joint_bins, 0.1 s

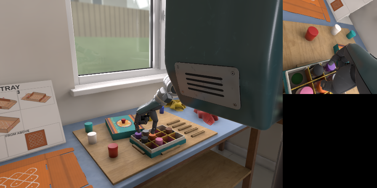R joints 38 56 -67 123 42 -50 23, 425 -82 79, 1 1 -100, 72 70 2, 25, tips 14 19 125, 15 74 126, 6 44 70, -10 40 62, -22 41 55. Torso joints 702. Base. Camera -124 330 422, 78 -56 -26, -58 -81 -1

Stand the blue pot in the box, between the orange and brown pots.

132 133 129 117 143 136 116 69 128 128 128 128 128 128 128 128 127 128 128 129 128 128 127 128 128 128 128
